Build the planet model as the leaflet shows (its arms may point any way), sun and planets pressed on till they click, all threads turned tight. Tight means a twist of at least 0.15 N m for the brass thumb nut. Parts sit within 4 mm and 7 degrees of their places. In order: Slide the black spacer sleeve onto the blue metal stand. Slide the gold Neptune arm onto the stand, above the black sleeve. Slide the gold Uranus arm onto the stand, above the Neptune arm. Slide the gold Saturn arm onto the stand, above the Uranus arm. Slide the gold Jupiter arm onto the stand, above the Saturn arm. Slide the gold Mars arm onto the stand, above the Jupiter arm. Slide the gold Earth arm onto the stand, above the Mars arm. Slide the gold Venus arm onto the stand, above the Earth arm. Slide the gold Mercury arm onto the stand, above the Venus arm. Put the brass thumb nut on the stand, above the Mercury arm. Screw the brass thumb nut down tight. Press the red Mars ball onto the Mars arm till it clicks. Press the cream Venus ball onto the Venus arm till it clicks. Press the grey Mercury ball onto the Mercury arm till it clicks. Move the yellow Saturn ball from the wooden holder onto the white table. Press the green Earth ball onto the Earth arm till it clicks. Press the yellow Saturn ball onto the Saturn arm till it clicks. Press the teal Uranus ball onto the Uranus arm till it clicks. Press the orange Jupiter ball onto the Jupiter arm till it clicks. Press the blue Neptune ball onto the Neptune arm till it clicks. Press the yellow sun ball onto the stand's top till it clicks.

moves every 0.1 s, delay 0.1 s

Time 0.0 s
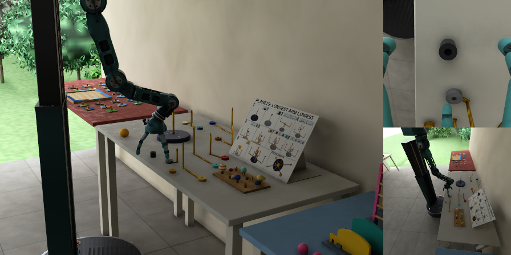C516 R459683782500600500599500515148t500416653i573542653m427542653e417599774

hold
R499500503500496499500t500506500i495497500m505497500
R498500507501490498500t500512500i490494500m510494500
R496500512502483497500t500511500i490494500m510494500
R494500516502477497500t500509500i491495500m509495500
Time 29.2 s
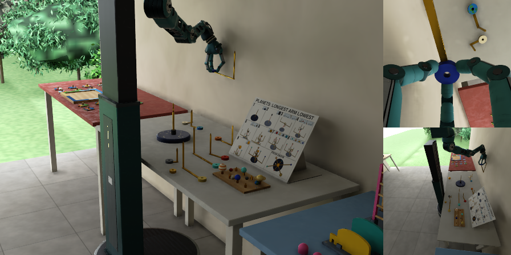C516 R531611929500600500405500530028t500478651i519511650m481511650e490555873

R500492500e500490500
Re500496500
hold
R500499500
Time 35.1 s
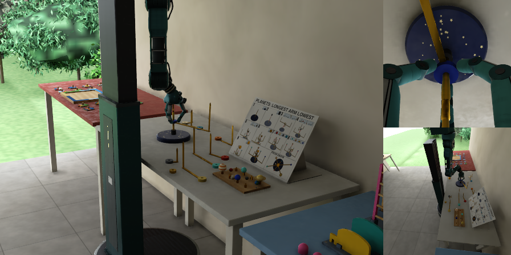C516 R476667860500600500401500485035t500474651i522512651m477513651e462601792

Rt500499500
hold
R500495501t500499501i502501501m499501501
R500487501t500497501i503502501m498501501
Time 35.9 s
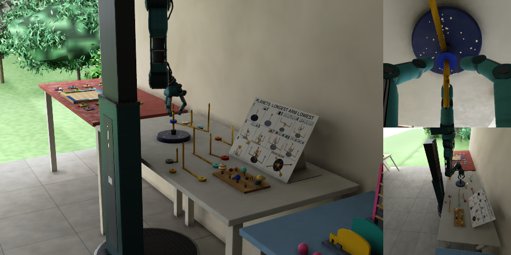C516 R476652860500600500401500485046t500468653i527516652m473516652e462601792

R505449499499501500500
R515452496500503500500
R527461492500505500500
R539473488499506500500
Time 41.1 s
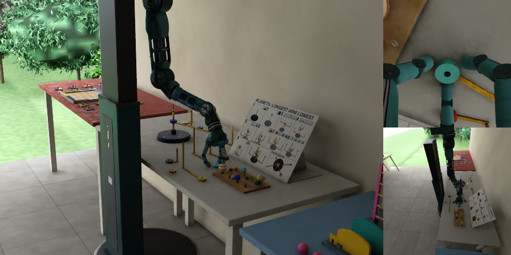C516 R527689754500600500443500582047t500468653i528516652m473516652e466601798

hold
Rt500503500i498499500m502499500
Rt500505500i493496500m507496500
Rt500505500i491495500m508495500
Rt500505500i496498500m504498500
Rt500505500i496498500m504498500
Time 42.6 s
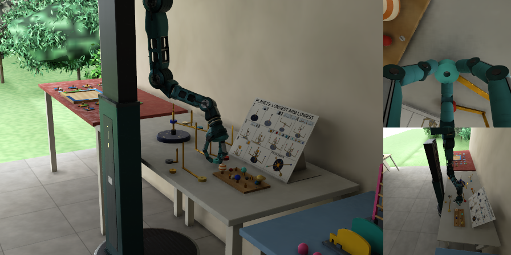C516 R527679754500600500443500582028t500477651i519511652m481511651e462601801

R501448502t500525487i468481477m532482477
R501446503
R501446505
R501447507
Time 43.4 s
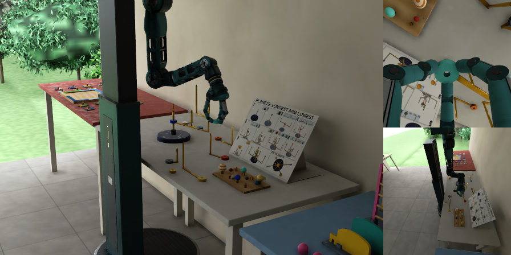C516 R527633760500600500442500582028t500477651i519511651m481511651e463601800

R504460533500491501500
R505476543501487500500
R506491551501483500500
R506500554501481501500
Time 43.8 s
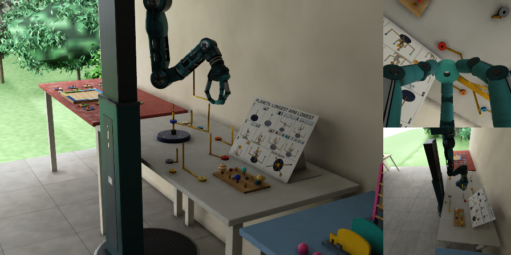C516 R529620775500600500430500572028t500477651i519511651m481511651e465601800

R506503555501481501500
R507504555501481500500
R507504555501481500500
R505505555501481500500
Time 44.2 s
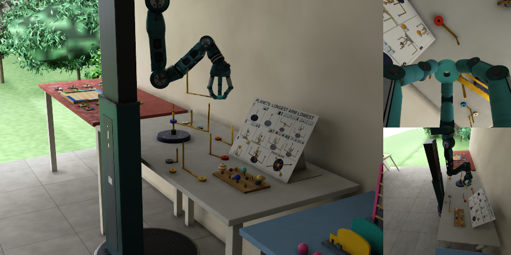C516 R532621798500600499413500549028t500477651i519511651m481511651e464601801

R502505555501481500500
R493504553501481500500
R482504549501482500500
R469505543501482500500
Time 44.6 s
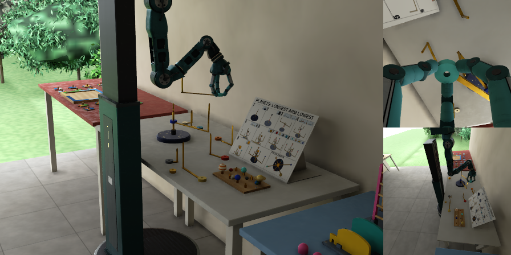C516 R531622821500600499403500523028t500477651i519511651m481511651e464601802

R461505537502482501500
R456504531501481501500
R454504529501481500500
R456504527501480500500
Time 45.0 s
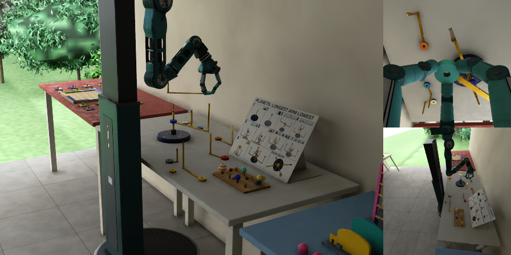C516 R514624836500600499400500496028t500477651i519511651m481511651e457601795

R458505527501479501500
R460504526501479501500
R460504525501479501500i467482476m533482476
R461505524501479501500
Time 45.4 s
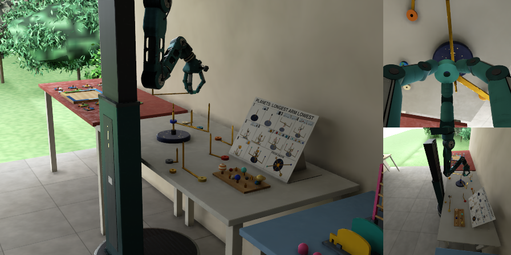C516 R497625847501600499406501467028t500477651i519511651m481511651e457600789

R462507523500480501500
R464510522500482501500
R468513520500484501500
R478515514501488502500
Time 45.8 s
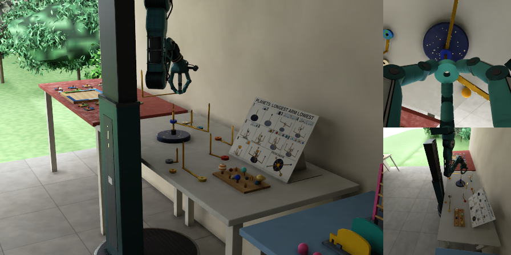C516 R483628856501600499417500444028t500477651i519511651m481511651e460600788

R487515509501493501500
R494510504
hold
R500500500500500501500
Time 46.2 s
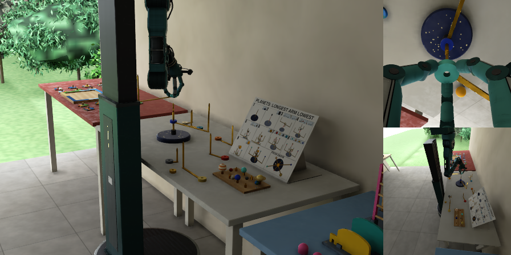C516 R477633860500600500424500435028t500477651i519511651m481511651e462600788

R500500500
hold
R500502500
R500511499
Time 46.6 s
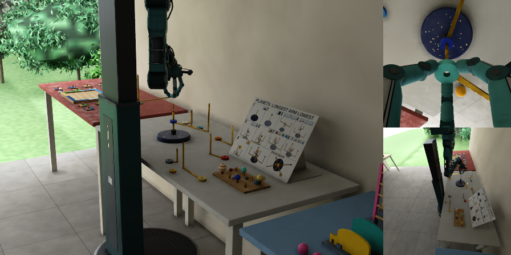C516 R476634860499600500424499435028t500477651i519511651m481511651e462600788

R501521499
R501527500501500499500
R500530500
R499532500
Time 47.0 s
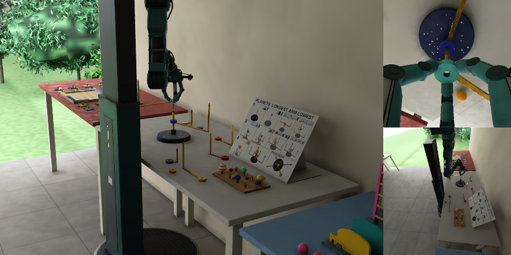C516 R477641860500600500424500435028t500477651i519511651m481511651e462600785

R500532500
R500531500
R500531500i466482476m534482475
R501527499500500500500
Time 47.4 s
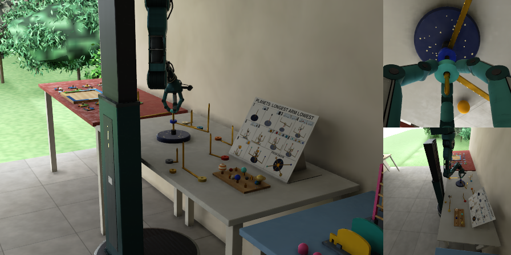C516 R476657860500600500424500435028t500477651i519511651m481511651e462599783

R501523500
R501518500
R501514499
R501508499
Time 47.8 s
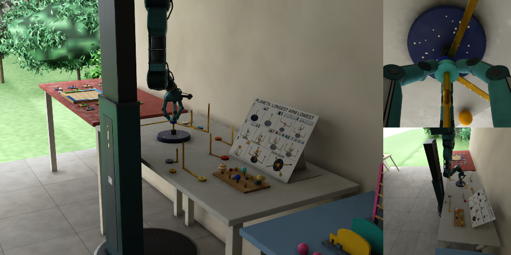C516 R476666860500600500424500435028t500477651i519511651m481511651e462599783

hold
hold
hold
hold
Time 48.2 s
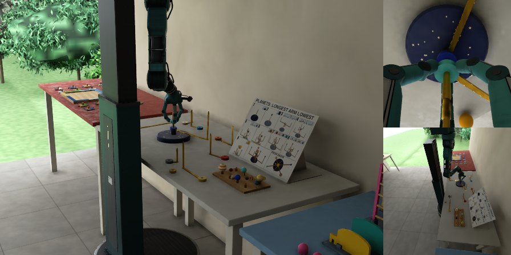C516 R476667860500600500424500435028t500477651i519511651m481511651e462599783

Rt500513494i481490490m519490490
Rt500499500i499500500m501500500
Ri501500500m499500500
Rt500499500i501501500m499500500
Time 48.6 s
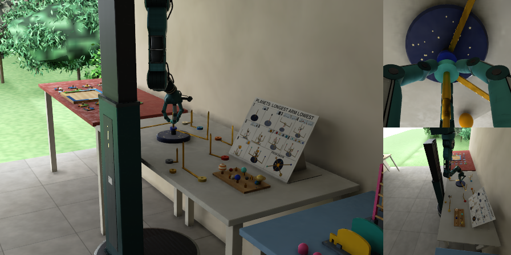C516 R476667860500600500424500435031t500476651i520512652m479512652e462599783

Rt500499500i501501500m499500500
Rt500498500i502501500m499501500
Rt500493500i506503500m495503499
Rm494504499
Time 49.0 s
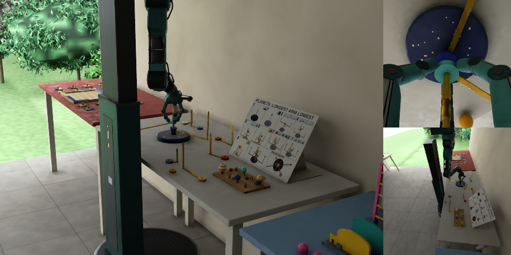C516 R477667860500600500424500435036t500474652i522513652m477513652e462599783

Rt500496501i505503500m495503500
hold
R500495501t500500501m500500501
R499487501
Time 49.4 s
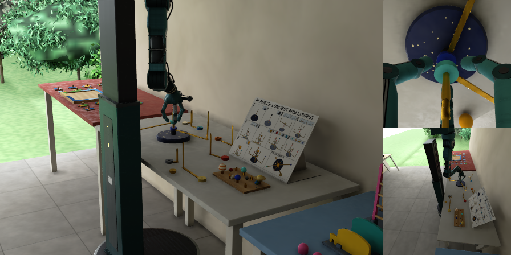C516 R477667860500600500424500435048t500468652i527516652m472516652e462599783

R499475500
R500463500
R500454500
R500448500
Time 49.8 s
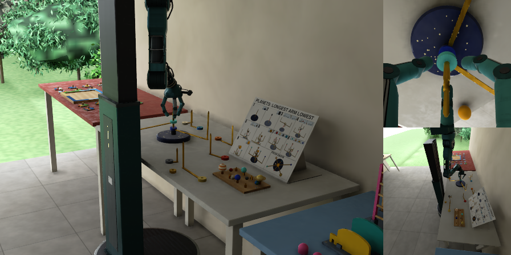C516 R476657860500600500424501435047t500468653i528516652m472516653e462599783

R506447496500502500500
R515452489499507500500
R526462482499513500500
R536474475499519500500
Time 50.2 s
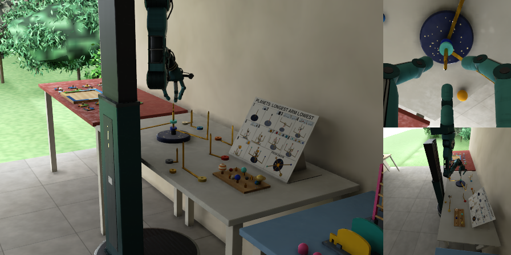C516 R480633857500600501420501440047t500468653i528516652m472516653e460600785

R543485469499524500500
R546492467499526500500
R546496467499526499500
R546497468499526499500
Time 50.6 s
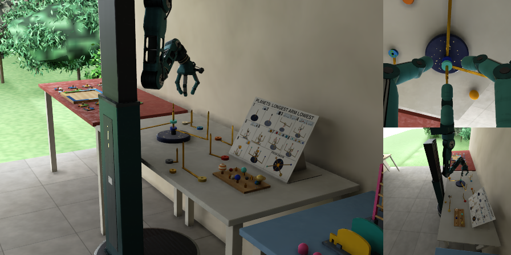C516 R498627844499600500404499471047t500468653i528516652m472516653e454600787

R546498468499525499500
R547498467499523499500
R547497467499521499500
R547497467499519499500
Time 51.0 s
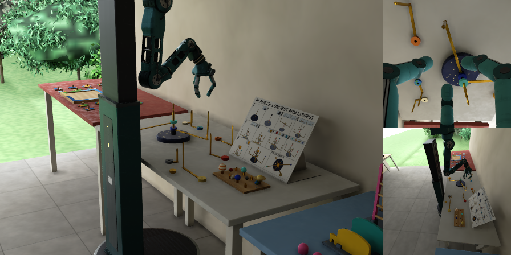C516 R517626830499600501400499505047t500468653i528516652m472516653e455601796

R546497466499517499500
R545497465499516499500
R542497462499516499500
R536497458499515499500
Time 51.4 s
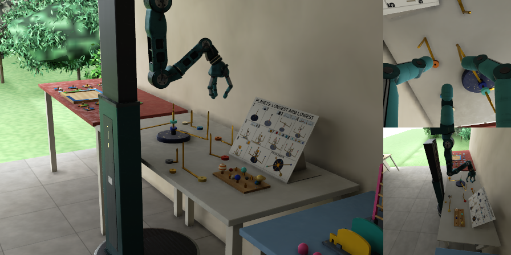C516 R536624815499600501405499530047t500468653i528516652m472516653e467601802

R528496452499515499500
R519496447499515499500
R507496445499515499500
R496496445499516500500
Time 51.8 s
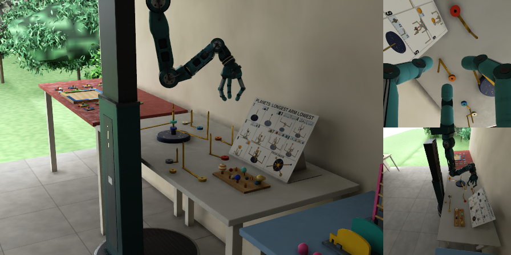C516 R545623794500600501413500550047t500468653i528516652m472516653e474600801

R488497446499516500500
R482497447499516500500
R478497448499516500500
R476497449499516500500
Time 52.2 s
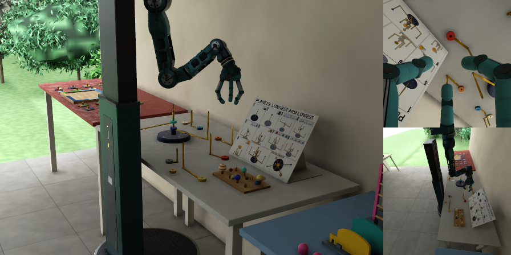C516 R540621774500600501425499566047t500468653i528516652m472516653e474600798

R475497449499516500500
R475497449499517500500
R476497449499516500500
R476498449499515501500
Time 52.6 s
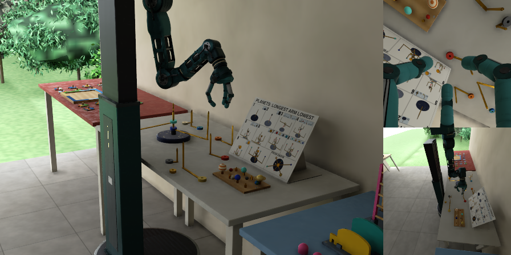C516 R528620750501600501446500584047t500468653i528516652m472516653e473600793

R477500449499515501500
R477503450499514501500
R478514455499512500500
R482530462499509500500
